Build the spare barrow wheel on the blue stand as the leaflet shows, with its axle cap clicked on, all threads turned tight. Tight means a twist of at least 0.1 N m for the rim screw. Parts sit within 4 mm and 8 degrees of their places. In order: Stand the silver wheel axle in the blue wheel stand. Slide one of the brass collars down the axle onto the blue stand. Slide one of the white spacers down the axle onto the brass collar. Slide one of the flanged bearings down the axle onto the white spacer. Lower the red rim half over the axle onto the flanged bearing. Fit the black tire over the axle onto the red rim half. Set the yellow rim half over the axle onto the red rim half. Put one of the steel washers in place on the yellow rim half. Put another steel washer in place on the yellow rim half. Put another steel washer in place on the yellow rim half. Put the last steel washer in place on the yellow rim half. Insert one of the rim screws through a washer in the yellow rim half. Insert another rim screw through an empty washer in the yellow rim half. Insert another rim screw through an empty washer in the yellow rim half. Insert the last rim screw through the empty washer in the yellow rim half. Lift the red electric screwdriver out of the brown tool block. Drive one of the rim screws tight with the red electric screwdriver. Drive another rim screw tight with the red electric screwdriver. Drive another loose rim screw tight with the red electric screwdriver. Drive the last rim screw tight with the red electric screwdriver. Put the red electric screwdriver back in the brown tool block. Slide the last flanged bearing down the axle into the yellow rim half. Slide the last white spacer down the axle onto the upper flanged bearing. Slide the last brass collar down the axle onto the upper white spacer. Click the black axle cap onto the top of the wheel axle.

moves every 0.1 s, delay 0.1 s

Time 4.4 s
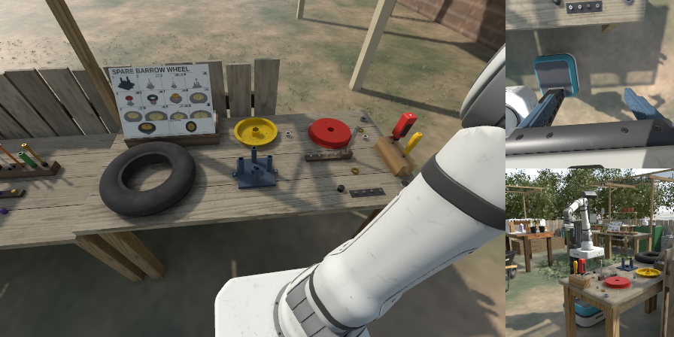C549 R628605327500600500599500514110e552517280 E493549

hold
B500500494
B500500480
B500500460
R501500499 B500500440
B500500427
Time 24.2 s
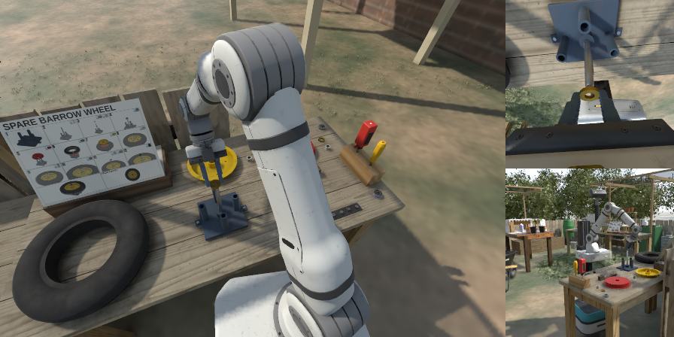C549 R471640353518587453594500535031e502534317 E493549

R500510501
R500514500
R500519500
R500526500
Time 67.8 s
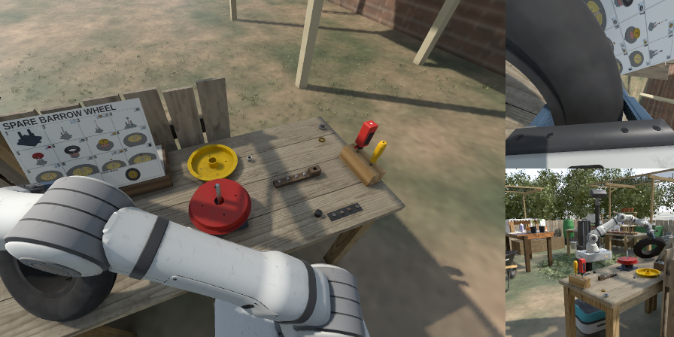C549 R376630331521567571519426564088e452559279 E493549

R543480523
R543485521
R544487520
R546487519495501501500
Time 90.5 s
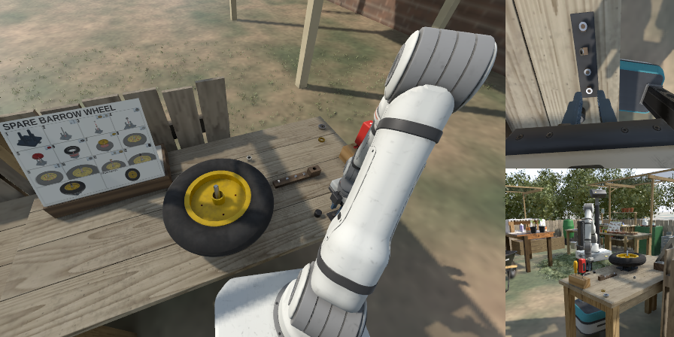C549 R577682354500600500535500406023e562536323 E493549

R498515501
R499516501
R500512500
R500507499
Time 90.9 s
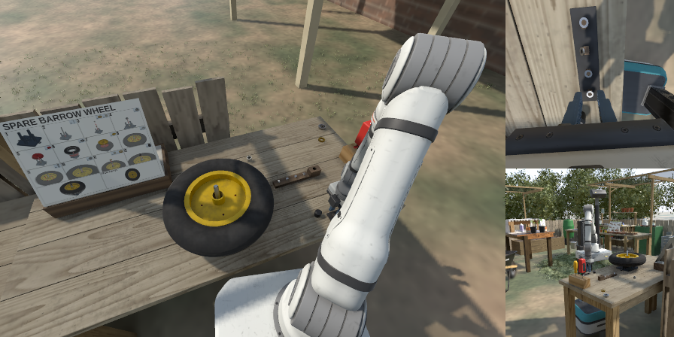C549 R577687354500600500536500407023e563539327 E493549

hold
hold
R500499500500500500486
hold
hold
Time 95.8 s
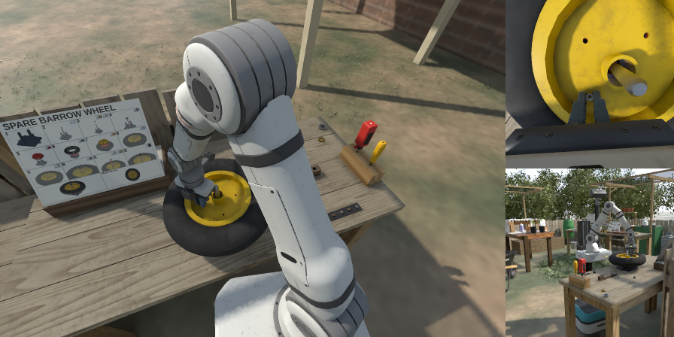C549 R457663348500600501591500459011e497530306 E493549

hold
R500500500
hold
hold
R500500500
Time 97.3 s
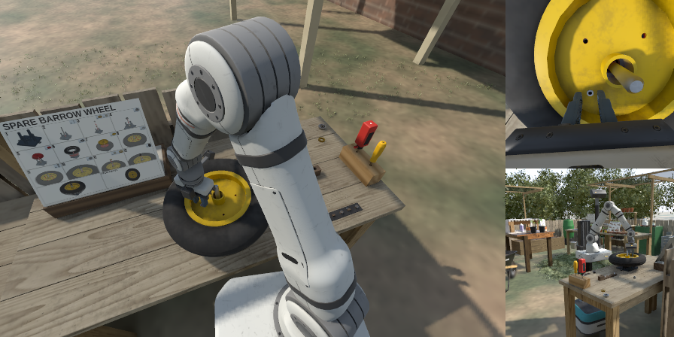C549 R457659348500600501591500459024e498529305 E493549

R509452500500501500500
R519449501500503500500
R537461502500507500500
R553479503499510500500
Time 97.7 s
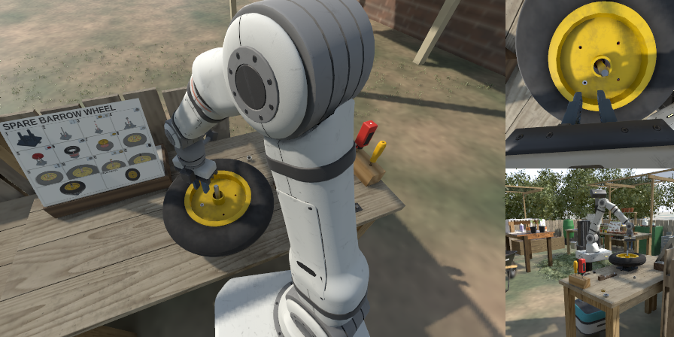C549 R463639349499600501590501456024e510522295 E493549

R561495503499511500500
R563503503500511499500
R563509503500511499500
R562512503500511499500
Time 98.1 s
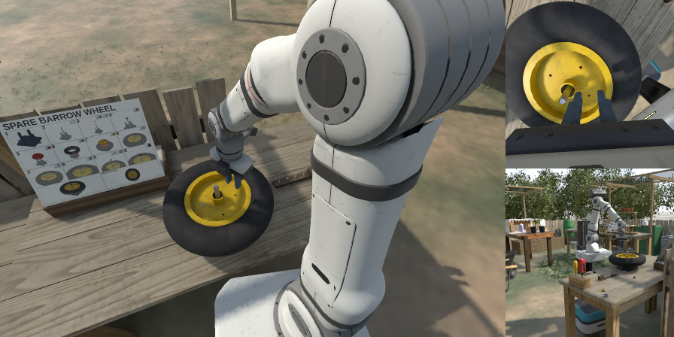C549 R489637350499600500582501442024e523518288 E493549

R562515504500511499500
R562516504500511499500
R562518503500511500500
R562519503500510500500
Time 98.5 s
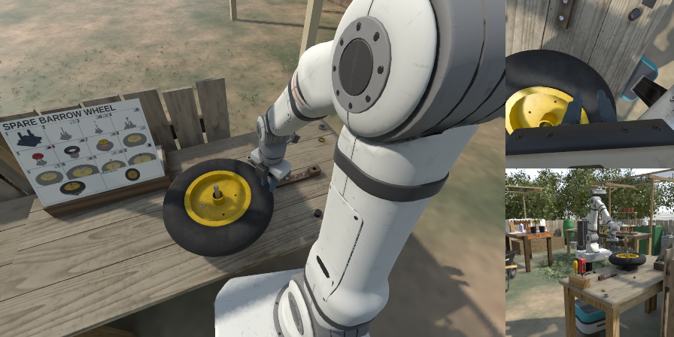C549 R516643352499600500571501430024e529517287 E493549

R561520503500510499500
R561521504500511499500
R561522504500511499500
R560523504500511499500
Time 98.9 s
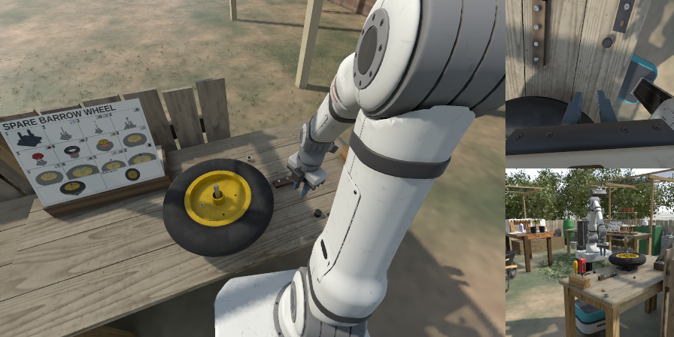C549 R542651354499600500559501419024e536519294 E493549

R559526504500510499500
R558528504500510499500
R557532503500510499500
R553535503500509499500
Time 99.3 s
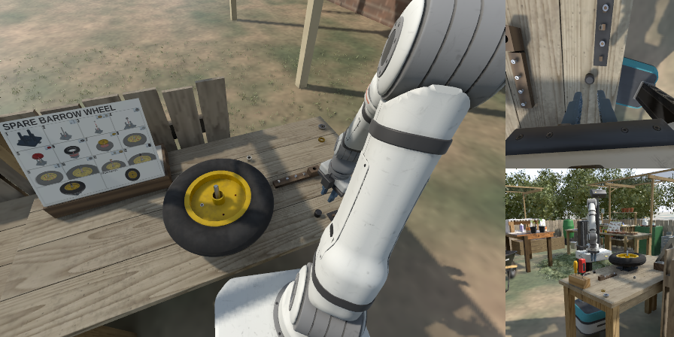C549 R567662356499600500546501411024e548524306 E493549

R544538503500508499500
R534539502500506499500
R520532501500503499500
R509522501
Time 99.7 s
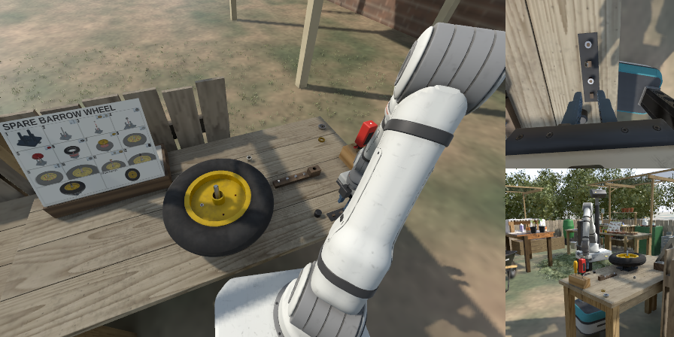C549 R584678357499600500536500407024e563534319 E493549

R503512500500501499500
hold
hold
hold
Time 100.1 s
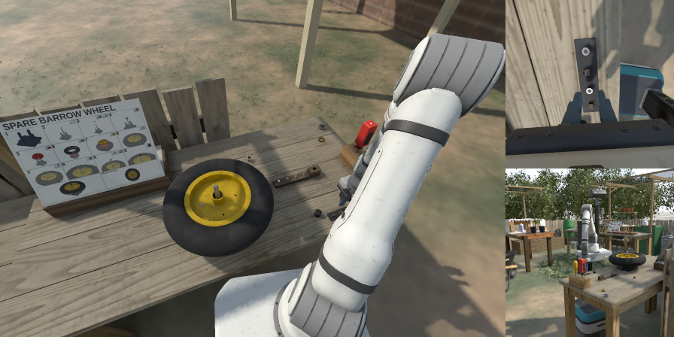C549 R586682357500600500535500406024e566538323 E493549

R499507500
R499515500
R499516501
R500512501
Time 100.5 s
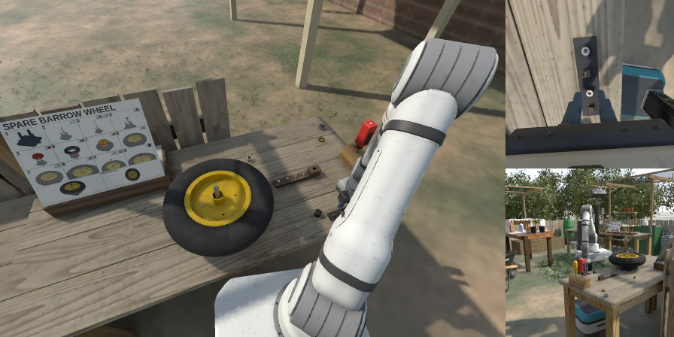C549 R585686357500600500535500406024e567540326 E493549

R500506500
hold
hold
R500500499500500500485
hold
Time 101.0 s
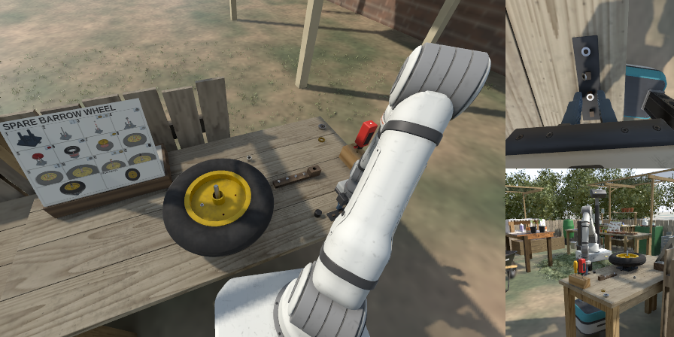C549 R586689357500600500535500406024e569542328 E493549

R500500500
hold
hold
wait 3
R500495500
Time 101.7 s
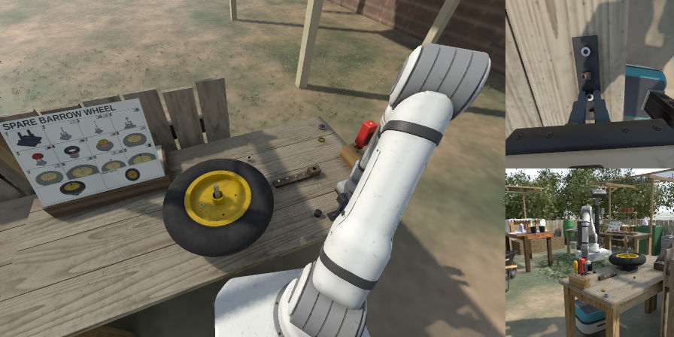C549 R585689357500600500535500406011e569542328 E493549

R498488500
R493478498500498500500
R485469497500497500500
R471463496500494500500
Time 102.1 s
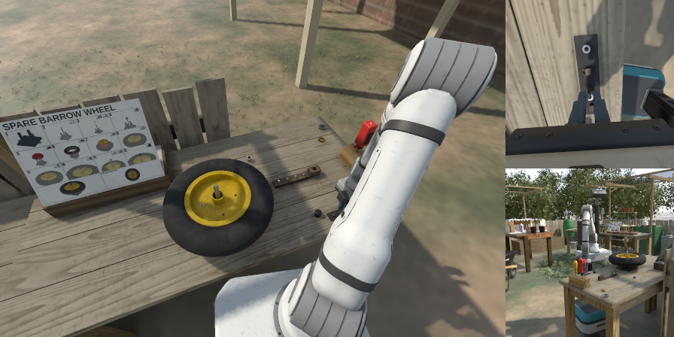C549 R584684357500600500536500407011e566539324 E493549

R459461494500491500500
R450464492500490500500
R446468491500489500500
R444471492500488501500
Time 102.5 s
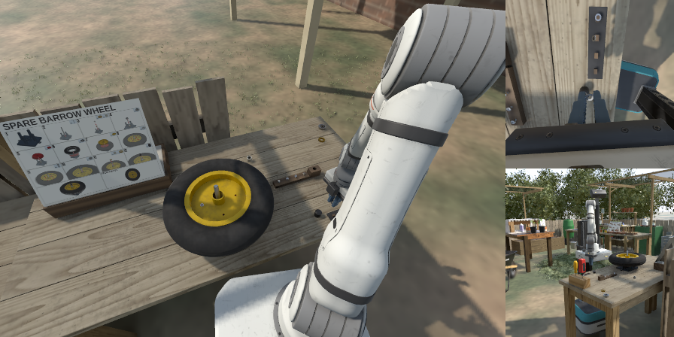C549 R568667354500600500547500412011e551527312 E493549

R443472492500488501500
R442474491499488501500
R442476491499488501500
R441477492500488501500
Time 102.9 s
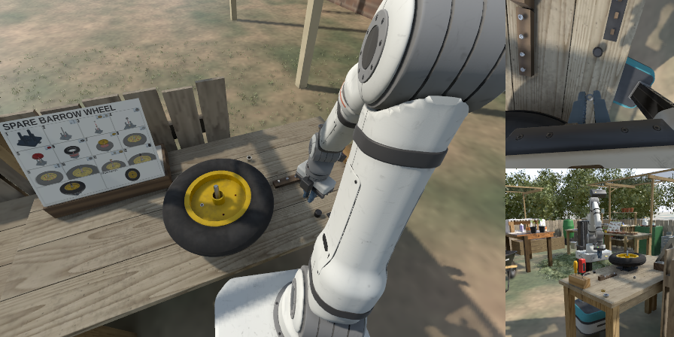C549 R543655350500600500562500422011e537519297 E493549

R440478492500488501500
R440480491500488501500
R439483492500487501500
R438487492499487501500
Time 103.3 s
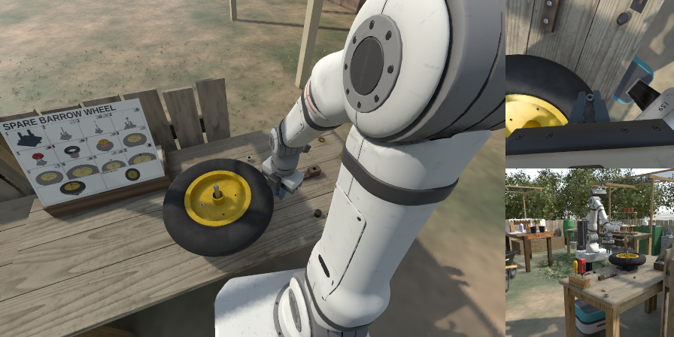C549 R518645346500600501575500434011e530517285 E493549

R437493492499487501500
R437503492500487501500
R441515492500488501500
R454529494500491501500
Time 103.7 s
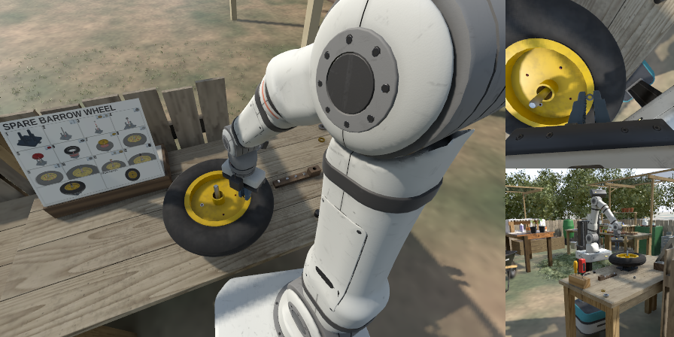C549 R491643342500600500587500450011e524517285 E493549

R469537497500494501500
R484533499
R494524500499499501500
R499512500
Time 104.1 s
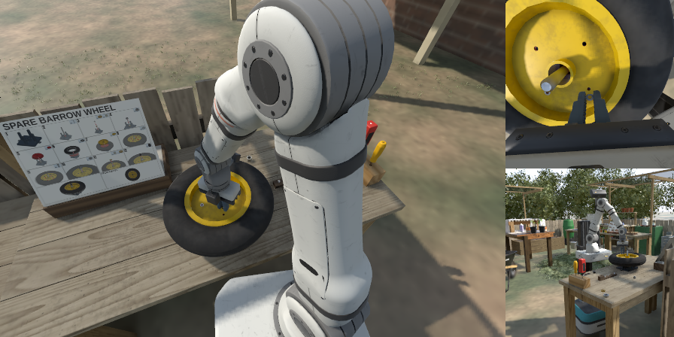C549 R477656340500600500591500459011e512522296 E493549

hold
hold
R500503499
R499506498
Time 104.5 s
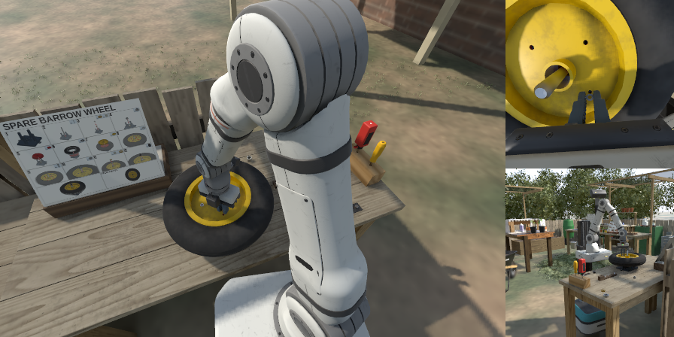C549 R476659340500600500591500459011e510523299 E493549

R499509498
R500510499
R500509500
R500506500
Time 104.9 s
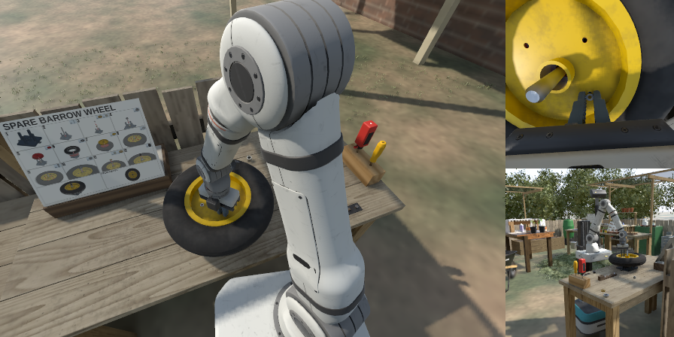C549 R476662339500600500591500459011e508524301 E493549

R500503500
hold
hold
R500500500500500500509
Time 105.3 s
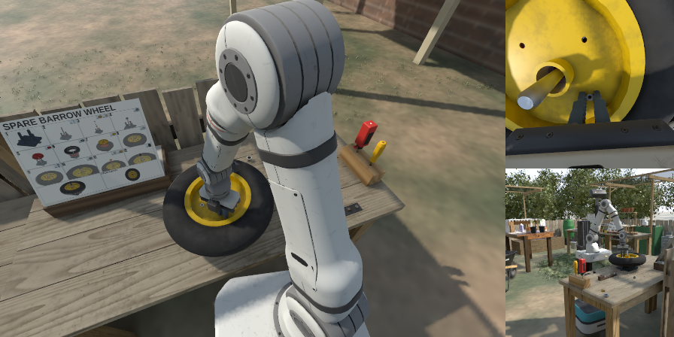C549 R476664339500600500591500459011e507525302 E493549

hold
hold
hold
R500499500
R500493500
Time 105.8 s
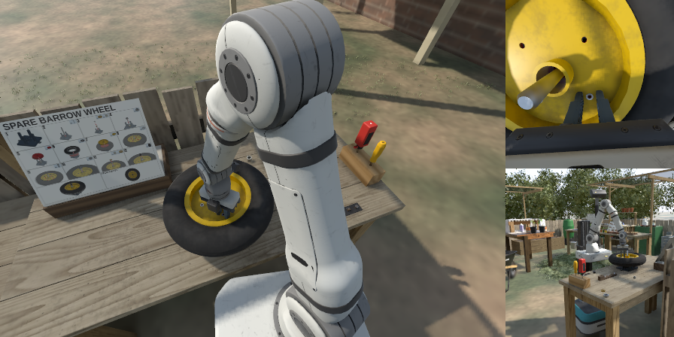C549 R476664339500600500591500459020e507525302 E493549

R501484500500500500504
R506472501501503500500
R515463503501508500500
R532464506501518499500
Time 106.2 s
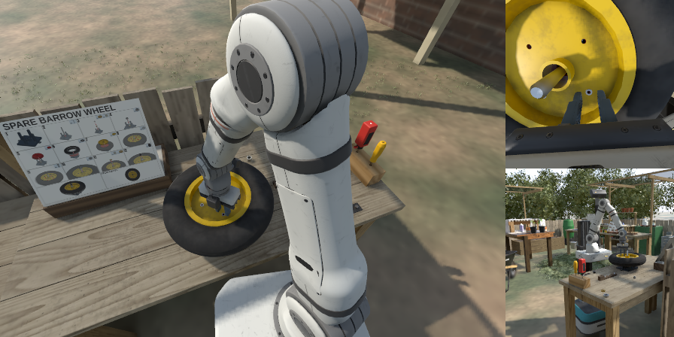C549 R477657340500600500590500457024e511522297 E493549

R548471509501528499500
R557484511501533499500
R560495512501535498500
R561504512500535498500
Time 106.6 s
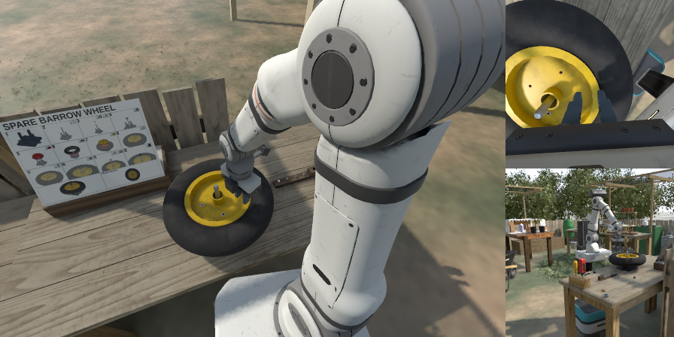C549 R495645344500600502569501428024e525517286 E493549

R562509512500535498500
R562512512501536497500
R562514512501536497500
R562517512500536498500
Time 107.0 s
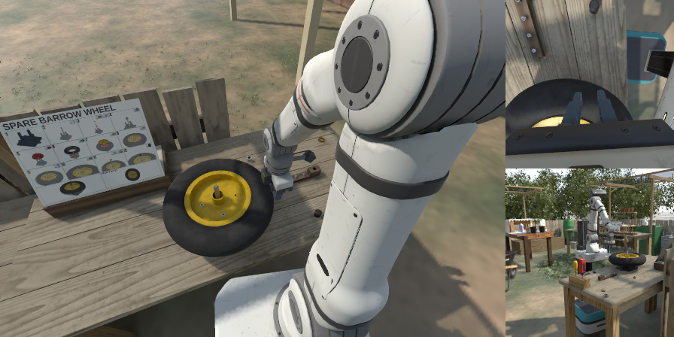C549 R522648349503600501522500403024e530517289 E493549

R562518512500535498500
R562520511500535497500
R561521511499536497500
R561523512499536497500
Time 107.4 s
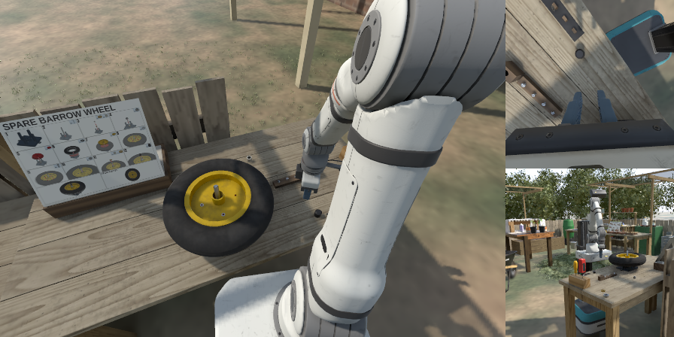C549 R548655354506600498470500405024e538521301 E493549

R561525512499535498500
R560528511499534498500
R557531510499533498500
R549534509499529498500
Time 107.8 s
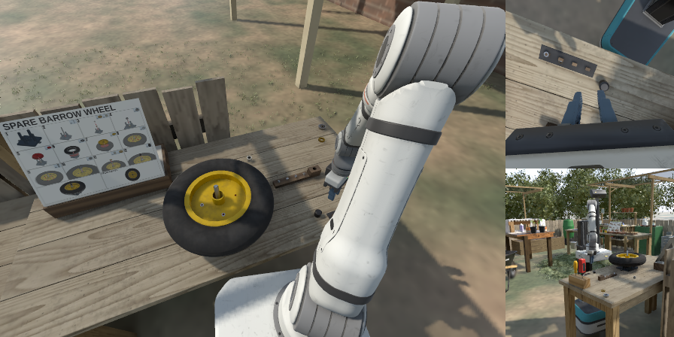C549 R574665359505600493426499433024e552529315 E493549

R539536508500523498500
R524531505500514499500
R512523502500507499500
R504512501
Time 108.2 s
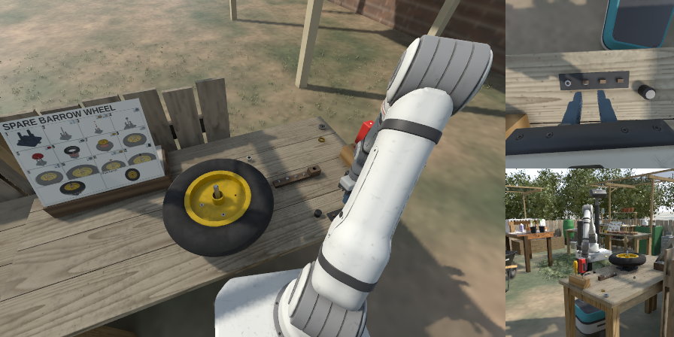C549 R591680362504599490407499462024e566540326 E493549

R501504500
hold
hold
R500506501500501500500
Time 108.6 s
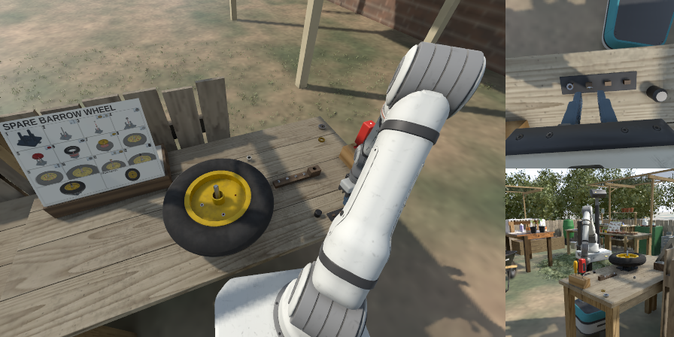C549 R592683363504599490407500464024e567542329 E493549

R499512501
R499513501
R500512501500500501500
R500510501
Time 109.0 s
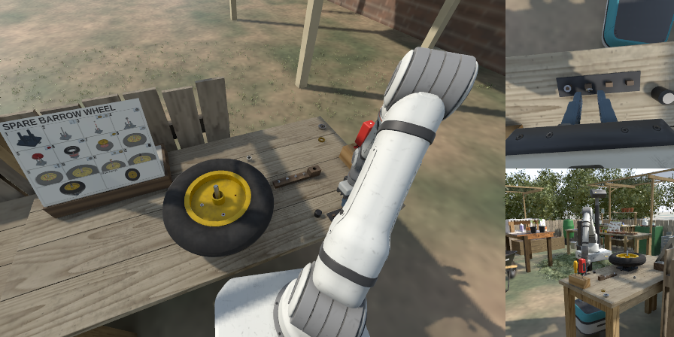C549 R592687363504599490406500465024e569545331 E493549

R500508500
R500504500
hold
hold
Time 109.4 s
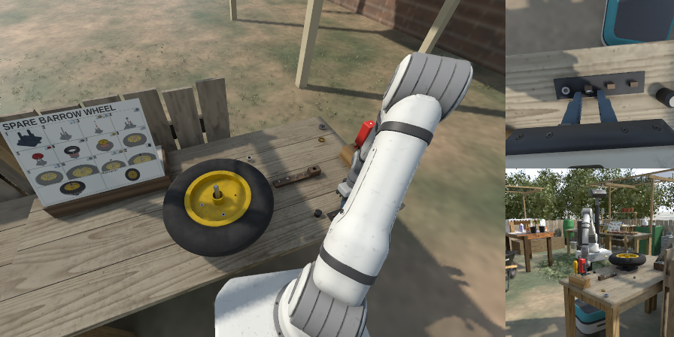C549 R592690363503599490406500465024e570547333 E493549

R500500500500500500485
hold
hold
hold
hold
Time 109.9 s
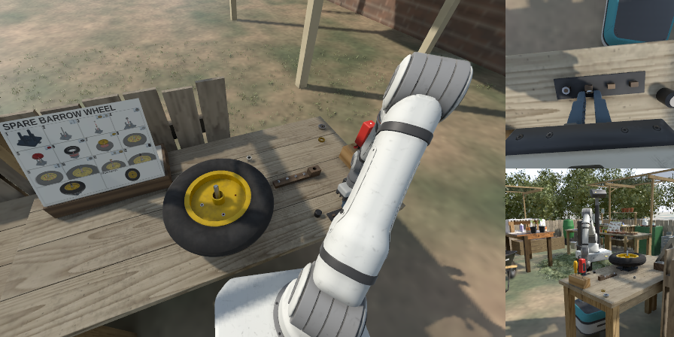C549 R592690363503599490406500465011e570548333 E493549

hold
R499495499500500500497
R497489499501499500500
R489479500503495501500
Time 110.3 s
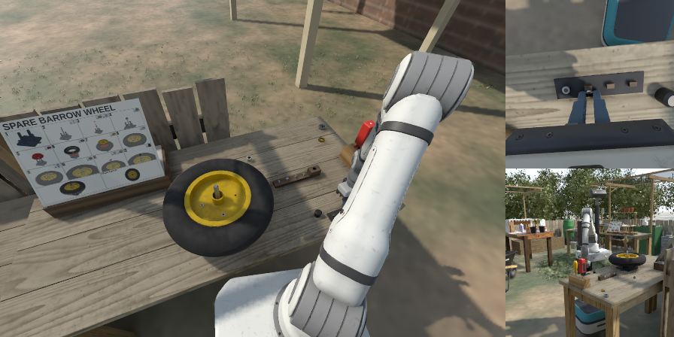C549 R592689363503599490406500465011e570547332 E493549

R478472501504490502500
R463467501506484503500
R451465501508479505500
R444465501509476507500
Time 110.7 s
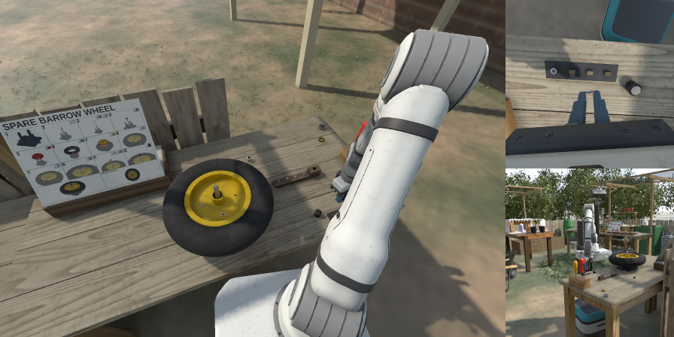C549 R580676363501600498415500448011e562537325 E493549

R441467501509474508500
R440468500508473509500
R439469500508473510500
R438469499507474512500
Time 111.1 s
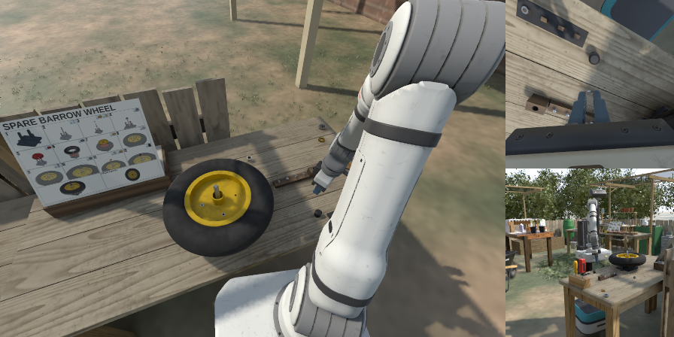C549 R555662363488599509441500420011e548526311 E493549

R438470499505474512500
R437471499504473512500
R436473498503472513500
R435476497502471514500
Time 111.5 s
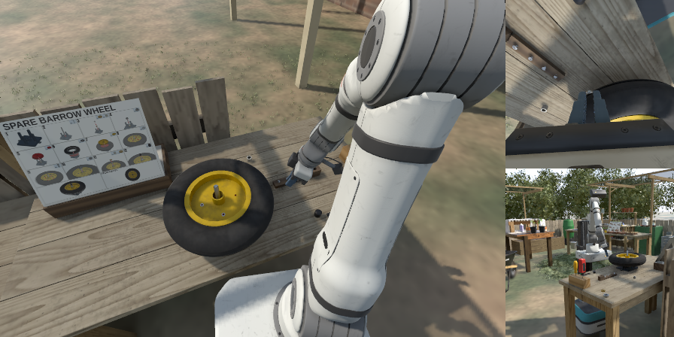C549 R528649363469595508477500403011e539521301 E493549

R434481496501471515500
R433492496499471515500
R436504496497472514500
R450521497497478511500
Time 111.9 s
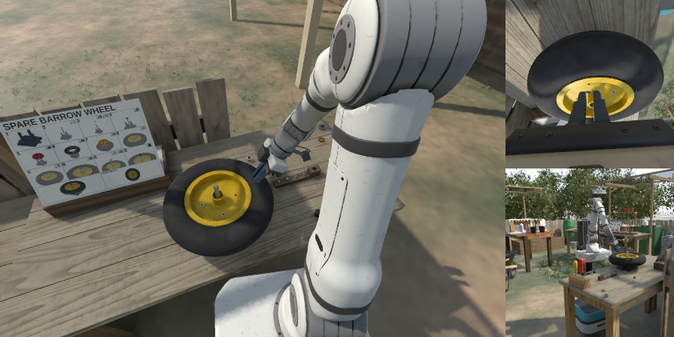C549 R499643361450586490520500402011e533521303 E493549

R467534497498485507500
R483533498499492504500
R493524500
R498512500
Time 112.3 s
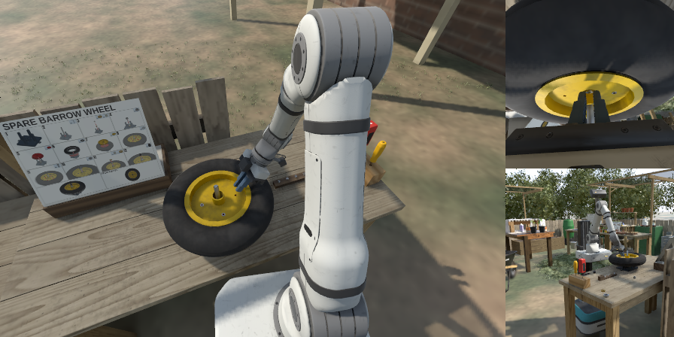C549 R487656359446581477538500408011e526529319 E493549

R500503500500500501500
hold
R501500500500500500500
R500500500
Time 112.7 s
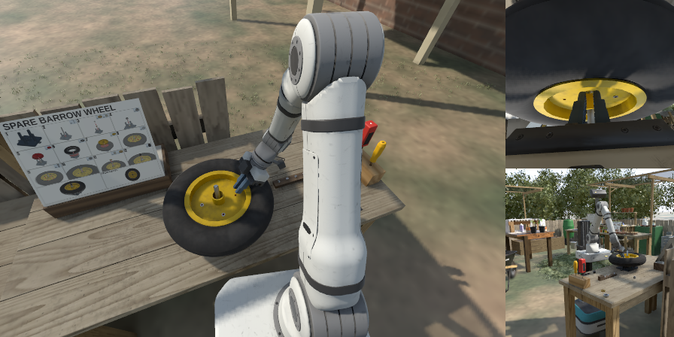C549 R486657359445581477538500408011e526531322 E493549

R497501499
R494502498
R493503497
R494504497
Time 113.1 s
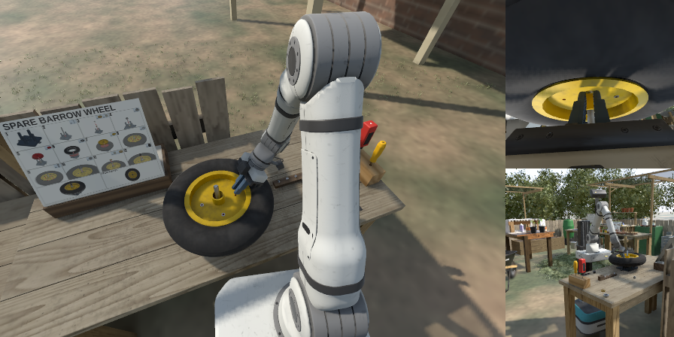C549 R485658359446581477538500408011e525531322 E493549

R496507498
R498509500
R499508500
R500506500
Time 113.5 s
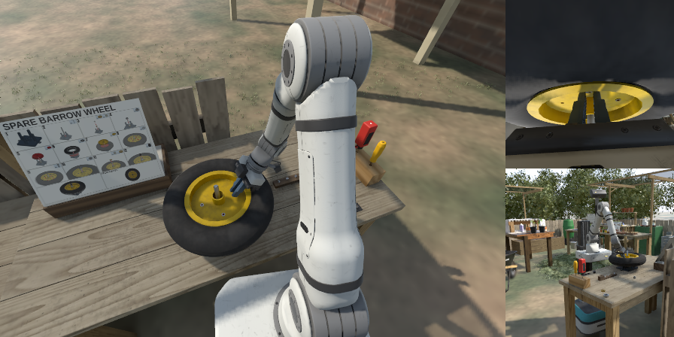C549 R483661358446581477538500408011e524533324 E493549

hold
R500501500
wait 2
R500500500500500500509
hold
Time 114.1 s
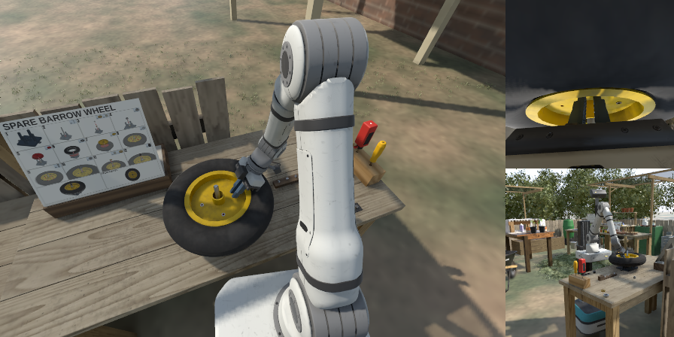C549 R483663358446581477538500408011e523534326 E493549

hold
R500499500
R500495500
R500489500
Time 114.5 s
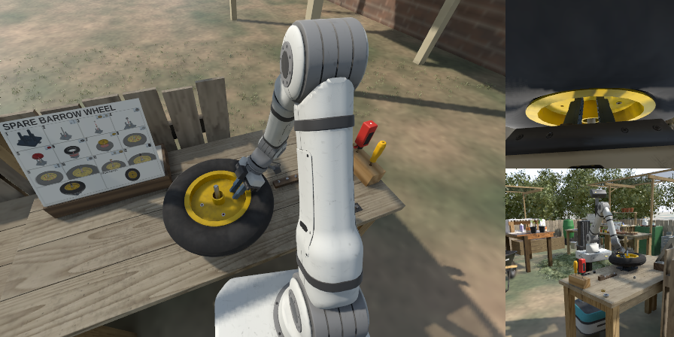C549 R483663358446581477538500408020e523534326 E493549

R503479499500500499504
R509468500
R522465500501500497500
R539469501502500494500
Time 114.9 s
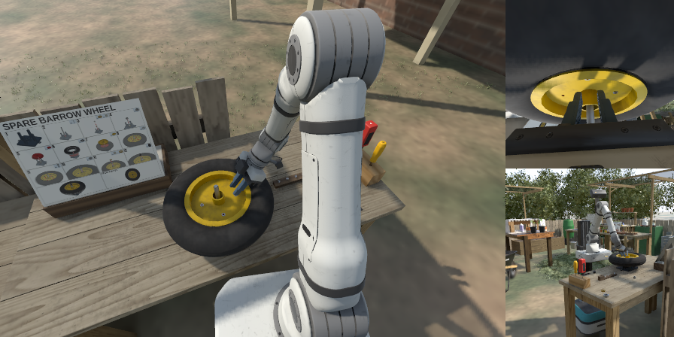C549 R485654358446581477538500408024e526529318 E493549

R553479501503500492500
R561491501504501491500
R564502502504501491500
R564510502503500491500
